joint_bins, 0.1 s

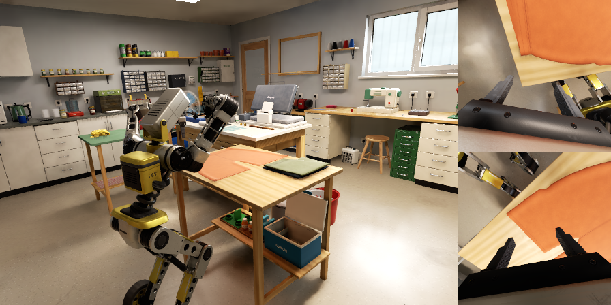R joints 150 26 -118 100 -38 87 -81, 354 -94 216, 1 0 -100, 64 77 0, 83. L joints 141 41 -122 90 126 -96 1, 436 235 195, 0 0 -100, -62 -78 0, 83. Torso joints 234. Base. Camera -761 -1074 549, 76 59 -27, 60 -80 -5

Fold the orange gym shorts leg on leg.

128 132 128 136 126 125 146 181 123 128 129 127 125 130 112 181 128 128 128 128
